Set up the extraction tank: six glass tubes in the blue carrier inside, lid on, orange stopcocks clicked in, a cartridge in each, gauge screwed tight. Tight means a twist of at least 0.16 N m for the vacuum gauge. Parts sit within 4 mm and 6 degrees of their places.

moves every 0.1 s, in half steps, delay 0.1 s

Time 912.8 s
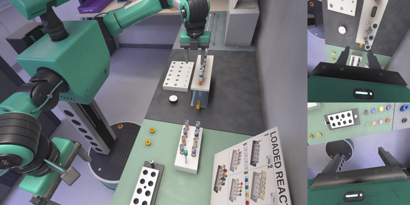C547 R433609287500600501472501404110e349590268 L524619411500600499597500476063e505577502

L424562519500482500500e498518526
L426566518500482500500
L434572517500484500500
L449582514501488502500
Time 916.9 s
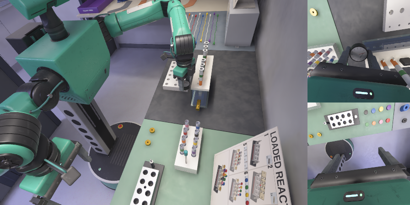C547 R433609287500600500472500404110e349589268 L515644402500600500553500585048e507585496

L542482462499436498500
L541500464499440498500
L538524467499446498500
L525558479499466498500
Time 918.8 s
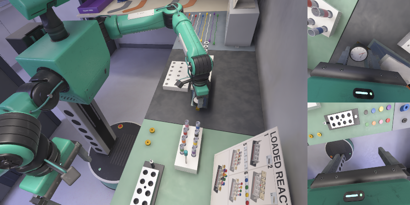C547 R433609287500600500472501404110e349589268 L528662390500600500491500600048e509593481

L498512501
L499510503
L499504503
hold
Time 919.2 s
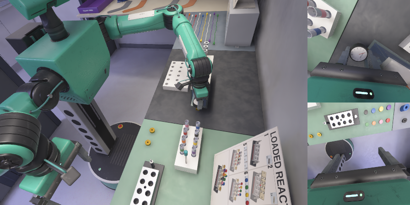C547 R433609287500600500472501404110e349589268 L528664390500600500491500600048e509595481

hold
L499502503497542499500
L499502503497584499500
L499502503497598499500
L499502503497602499500
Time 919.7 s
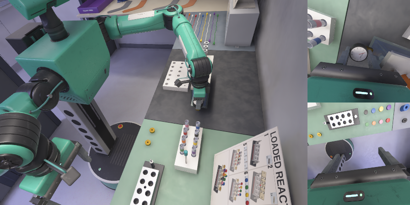C547 R433609287500600500472501404110e349589268 L528664390500600500522500597048e509595481

L499502503498602501500
L499502503498600501500
L499502503498600501500
L499502503498602501500
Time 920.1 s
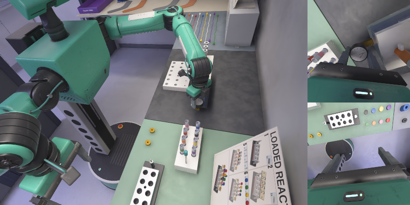C547 R433609287500600500472501404110e349589268 L528664390500600500584500555048e509597481

L499502503498602501500
L498502501498600501500e500504500
L498500501498600501500
L498500501498602501500
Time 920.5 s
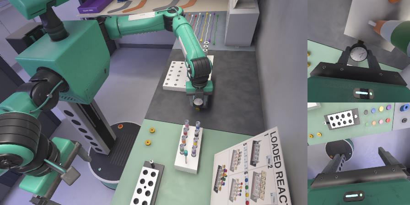C547 R433609287500600500472500404110e349590268 L528664390501600500596499471048e509597481

L498500501499602503500
L497500502499600503500
L497500502499600503500
L497500502499600503500
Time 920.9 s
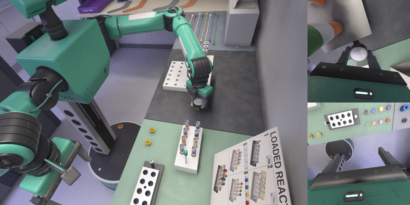C547 R433609287500600500472500404110e349590268 L528664390501600499556499417048e509598482

L498500504501600502500
L498500504500600500500
L498500504500600500500
L498500504500592500515
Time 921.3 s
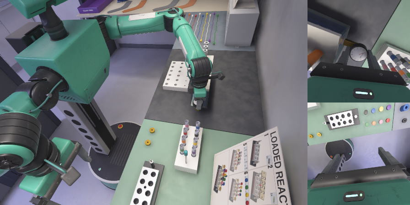C547 R433609287500600500472501404110e349590268 L528664390500600499483499402048e509599482

L498500504500556500510
L498500501500520500500
L498498501
L498498501500492500500
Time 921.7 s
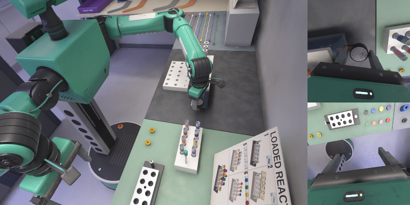C547 R433609287500600500472501404110e349590268 L528665390500600499441499419058e509599482

L499496503500456500500e501494494
L499498503500418500500
L499498503500404500500
L498498504500402500500
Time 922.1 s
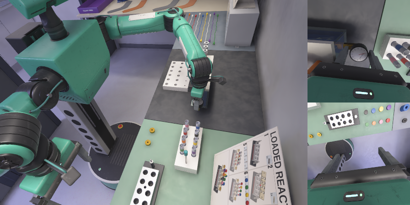C547 R433609287500600500472501404110e349590268 L528664390500600499471499404058e509599482

L498498501500400500500
L498498501500400500500e498496494
L499498503500400500500
L498498504500400500500
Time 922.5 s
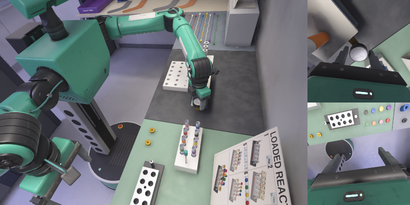C547 R433609287500600501472501404110e349589268 L528665390500600499554500416058e509598482

L498498504500400500500
L499498503500400500500
L499498503500400500500
L498498501500400500500
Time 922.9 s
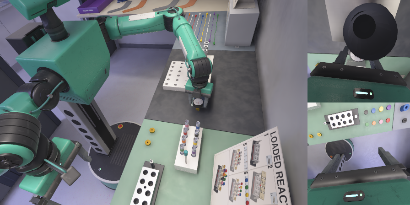C547 R433609287500600500472501404110e349589268 L528665390500600499595500468058e509598482

L498498501500400500500e499494496
L498498504500400500500
L498498504500402500500
L499498503500402500500
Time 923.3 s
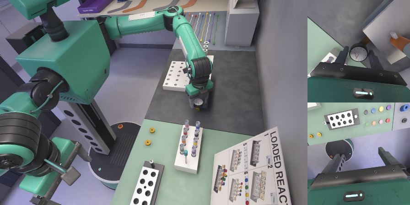C547 R433609287500600500472501404110e349589268 L528664390500600499586501552058e509597482

L498498501500400500500
L498498501500400500500
L498498501500400500500
L499498503500408500500e499492496
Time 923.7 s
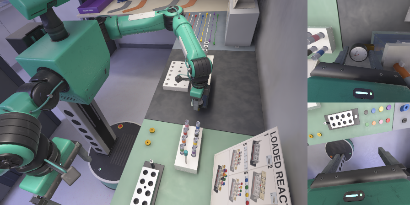C547 R433609287500600500472501404110e349589268 L528664390500600499535501594058e509596482

L498498504500444500500
L498498504500480500500
hold
L499498503500500500460
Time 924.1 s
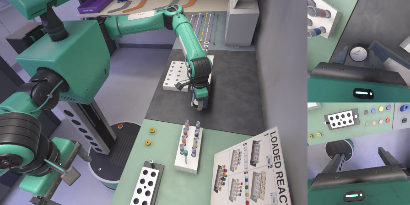C547 R433609287500600500472501404110e349589268 L528664390500600499490501600058e509595481

L498498501500502500460
L498498501500502500460
L497498502500500500490
L498498504500506500490
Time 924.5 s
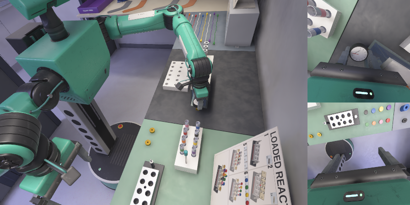C547 R433609287500600500472501404110e349589268 L528664390500600499491501600049e509595481

L498498504500544500490
L498498504500582500500
L498498504500596500500
L498498504500598500500
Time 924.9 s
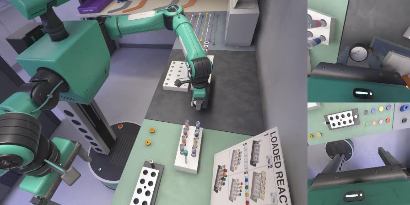C547 R433609287500600500472501404110e349590268 L528665390500600499523501597049e509596481

L498498504500600500500
L498498504500602500500
L498498504500600500500
L498498504498600501500
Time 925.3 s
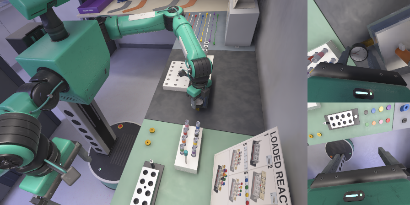C547 R433609287500600500472501404110e349590268 L528665390500600500584500554049e509597481

L498498504498600501500e501502497
L498498504498600501500
L498498504498600501500
L499498503498600501500
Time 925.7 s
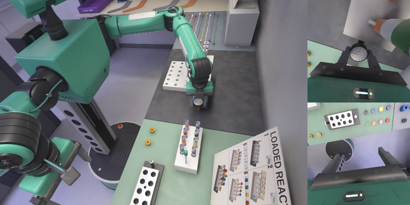C547 R433609287500600500472500404110e350590268 L528665390500600500598500480049e509597481

L499498503498600501500
L499498503498600501500
L499498503498600501500
L499498503498600501500
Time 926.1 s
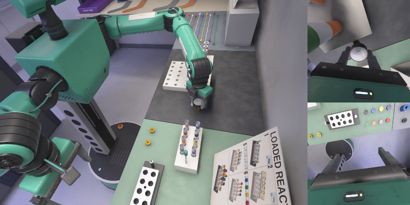C547 R433609287500600500472501404110e350590268 L528665390500600500548500412049e509598481

L499496503498600501500
L499496503498600501500
L499496503498600501500
L499496503498592501500
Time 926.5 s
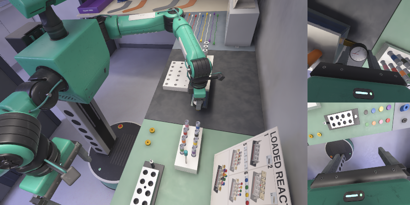C547 R433609287500600500472501404110e349590268 L528665390500600500482500402049e509599482

L499496503498556501500
hold
hold
L499496503498500501500
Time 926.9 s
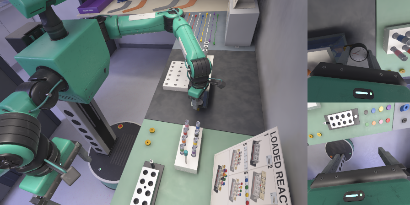C547 R433609287500600500472501404110e349590268 L528665390500600500442500419049e509599482

hold
L499496503498500501514
L499496503498500501509
hold
hold
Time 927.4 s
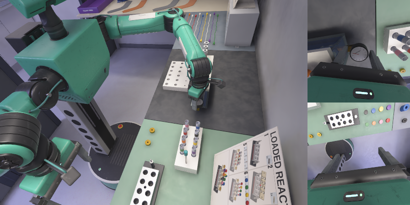C547 R433609287500600500472501404110e350590268 L528664390500600499441500419059e509599482

L498498501500492500500
L498498501500456500500
L498498501500418500500
L497498502501404502500
